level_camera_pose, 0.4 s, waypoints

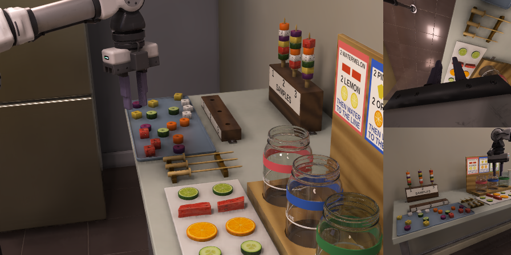R -136 414 1136, 3 100 -6, 80 2 60, 26. Base. Camera 643, -1 39 92, 100 4 0
R466603534503600494580502560026 B500500500

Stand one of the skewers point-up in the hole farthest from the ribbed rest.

R472606542501599489598501518026
